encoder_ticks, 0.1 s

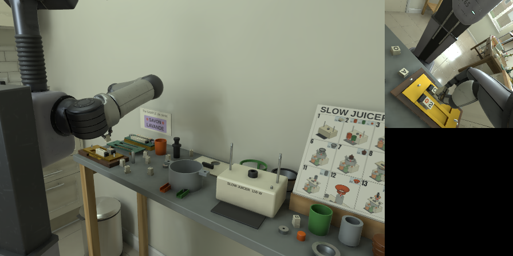R joints 105 19 73 87 -46 -82 -99, 415 38 960, 13 -6 -99, -92 36 -14, 6, tips 13 26 104, 13 51 105, 6 37 53, -8 36 47. Torso joints 765. Base. Camera -548 -674 1331, 91 30 -28, 32 -95 2
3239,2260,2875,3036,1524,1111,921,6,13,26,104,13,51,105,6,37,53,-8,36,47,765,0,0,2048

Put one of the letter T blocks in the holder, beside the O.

3206,2115,2884,2911,1508,1132,942,0,14,39,100,15,39,100,5,37,54,-8,35,47,765,0,0,2048
